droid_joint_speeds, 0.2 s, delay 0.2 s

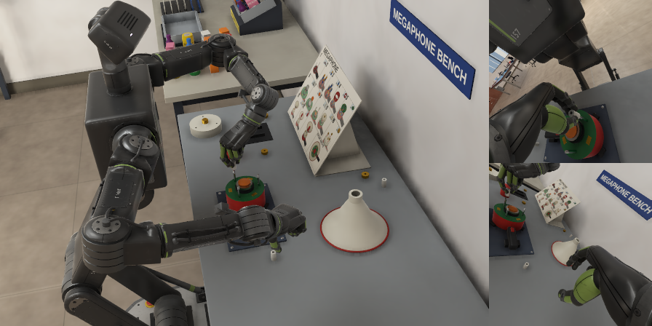R joints 64 105 -74 116 131 -42 -53, 362 -378 200, 15 16 -98, 69 69 22, 51, tips 15 13 125, 24 80 126, 6 79 125, -10 40 66, -22 39 59. L joints 87 27 -96 104 126 -80 -89, 299 38 148, -6 -3 -100, 94 34 -6, 6, tips 15 -36 124, 24 -57 126, 6 -57 125, -10 -42 56, -22 -42 51. Torso joints 453. Base. Camera 166 -1356 1163, 10 80 -59, 98 -18 -8

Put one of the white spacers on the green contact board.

[0.00, 0.00, 0.00, 0.00, 0.00, 0.00, 0.00, 0.47, 0.000, 0.000, 0.000, 0.000, 0.000, 0.000, 0.000, 0.000, 0.000, 0.000, 0.000, 0.000, 0.000, 0.000, 0.000, -0.04, -0.02, -0.02, 0.00, -0.04, 0.03, 0.00, 1.00, 0.000, 0.000, 0.000, 0.000, 0.000, 0.000, 0.000, 0.000, 0.000, 0.000, 0.000, 0.000, 0.000, 0.000, 0.000, 0.000, 0.000, 0.000, 0.00]
